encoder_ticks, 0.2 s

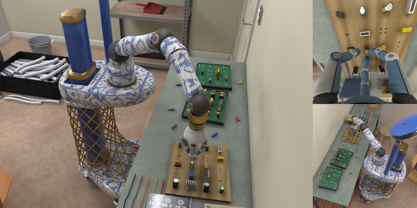R joints 29 57 -27 65 25 64 -25, 492 -402 87, -2 1 -100, 85 -52 -2, 25, tips 0 -21 147, 18 10 147, -17 10 147. Torso joints 538. Base. Camera 517 -1204 940, -17 78 -61, 98 22 0
2376,2697,1739,2789,2330,2778,1769,25,0,-21,147,18,10,147,-17,10,147,538,0,0,2048

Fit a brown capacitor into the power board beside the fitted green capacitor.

2391,2720,1744,2766,2333,2771,1764,25,0,-20,147,18,10,147,-18,10,147,538,0,0,2048
